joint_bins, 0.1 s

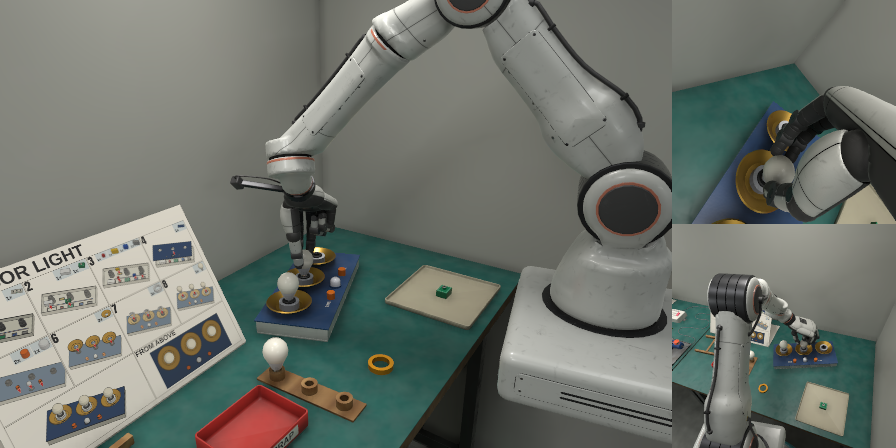R joints 1 34 103 -68 54 99, 655 -129 105, 0 0 -100, 26 -97 0, 34, tips 21 36 176, 34 89 177, 9 92 177, -14 61 79, -32 59 72. Torso joints 576. Base. Camera 151 775 594, 39 -84 -37, -91 -41 -1

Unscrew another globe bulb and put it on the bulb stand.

135 121 140 113 95 123 35 128 128 128 128 128 128 128 128 128 128 128 128 128 128 128 128 128 128 128
